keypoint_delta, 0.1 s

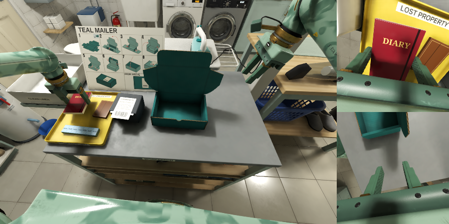R 281 301 385, -26 96 3, 9 -1 100, 41. L -418 466 408, 0 100 1, 100 0 0, 84. Base. Head 6 53. Camera 526, 0 80 60, 100 0 0

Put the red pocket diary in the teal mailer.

R500500500 L511479499494499498506499500 B500500500
